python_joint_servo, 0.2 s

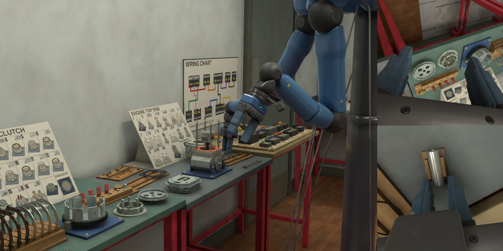R joints 47 25 51 8 -76 -90, 433 -554 802, 10 9 -99, 66 -76 0, 22. L joints 31 -14 143 0 -98 -71, 363 388 1067, 44 27 -85, 52 70 49, 70. Torso joints 783. Base. Camera 350 1913 1349, 11 -98 -17, -99 -11 0
right.servo_j([0.826, 0.437, 0.897, 0.138, -1.334, -1.573])
right.gripper.move(0.022)
left.servo_j([0.546, -0.252, 2.504, -0.004, -1.705, -1.242])
left.gripper.move(0.070)
torso.move(0.783)
base.move(0.000, 0.000, 0.000)

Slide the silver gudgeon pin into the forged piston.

right.servo_j([0.825, 0.439, 0.892, 0.137, -1.331, -1.573])
right.gripper.move(0.000)
